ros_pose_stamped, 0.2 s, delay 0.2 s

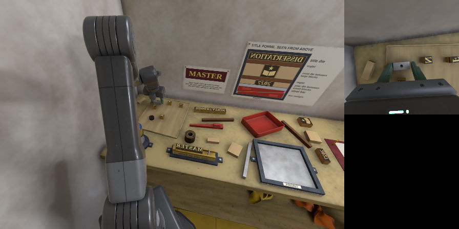R 595 -300 32, 26 -23 -94, -68 -74 0, 52. Camera -95 -40 605, 65 -34 -68, -46 -89 0
pose: {position: {x: 0.5948, y: -0.3003, z: 0.0316}, orientation: {x: 0.917, y: -0.357, z: 0.164, w: 0.063}}
gripper: {position: 0.0517}

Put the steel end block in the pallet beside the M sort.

pose: {position: {x: 0.5952, y: -0.3004, z: 0.0525}, orientation: {x: 0.945, y: -0.285, z: 0.151, w: 0.048}}
gripper: {position: 0.0327}
